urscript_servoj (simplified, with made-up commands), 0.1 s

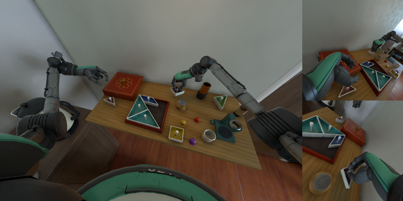R joints 58 24 -49 65 78 -70 -49, 583 -94 94, 0 0 -100, 31 95 0, 6, tips 15 36 124, 24 57 125, 6 57 125, -10 42 56, -22 41 51. L joints 39 30 15 58 79 -104 -16, 506 340 173, -33 -75 -57, -92 40 0, 30, tips 15 -24 124, 23 -69 125, 7 -69 126, -10 -41 66, -21 -39 59. Torso joints 340. Base. Head 8 48. Camera 96 10 542, 63 9 -77, 13 -99 -1
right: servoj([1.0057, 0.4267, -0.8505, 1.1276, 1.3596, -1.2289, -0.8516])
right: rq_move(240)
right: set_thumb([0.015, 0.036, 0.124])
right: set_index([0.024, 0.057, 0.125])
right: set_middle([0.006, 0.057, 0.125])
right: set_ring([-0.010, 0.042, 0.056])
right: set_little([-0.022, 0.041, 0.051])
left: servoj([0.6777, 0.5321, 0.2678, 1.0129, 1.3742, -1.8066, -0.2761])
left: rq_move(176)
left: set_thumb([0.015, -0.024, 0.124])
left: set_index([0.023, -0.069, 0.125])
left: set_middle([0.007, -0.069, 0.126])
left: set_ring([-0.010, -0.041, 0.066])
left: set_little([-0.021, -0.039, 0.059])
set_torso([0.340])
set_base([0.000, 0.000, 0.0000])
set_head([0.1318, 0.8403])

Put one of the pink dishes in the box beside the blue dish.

right: servoj([0.9693, 0.4352, -0.8683, 1.2953, 1.3244, -1.2332, -0.7271])
right: rq_move(255)
right: set_thumb([0.016, 0.046, 0.121])
right: set_index([0.023, 0.052, 0.123])
right: set_middle([0.006, 0.053, 0.123])
right: set_ring([-0.011, 0.042, 0.056])
right: set_little([-0.021, 0.041, 0.051])
left: rq_move(175)
left: set_thumb([0.015, -0.025, 0.124])
left: set_ring([-0.010, -0.041, 0.065])
set_base([0.000, 0.000, 0.0002])
